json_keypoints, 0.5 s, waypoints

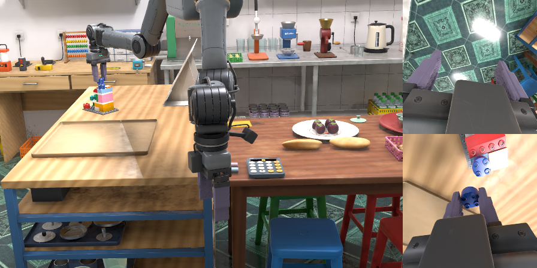R 274 -722 1024, 0 0 -100, -90 -44 0, 30. L 203 737 1051, 0 0 -100, 0 -100 0, 94. Base. Camera 493 1680 1527, -26 -91 -31, -96 29 -3
{"right": {"points": [274.0, -721.9, 1143.9, 297.0, -711.3, 1023.9, 251.6, -733.4, 1023.9]}, "left": {"points": [203.1, 737.0, 1170.7, 203.1, 680.0, 1050.7, 203.1, 794.0, 1050.6]}, "base": [0.0, 0.0, 0.000]}

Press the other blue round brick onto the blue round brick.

{"right": {"points": [267.4, -765.9, 1139.3, 276.1, -762.3, 1019.2, 257.4, -770.7, 1019.4]}, "left": {"points": [203.2, 736.6, 1170.8, 203.2, 679.6, 1050.8, 203.2, 793.6, 1050.8]}}
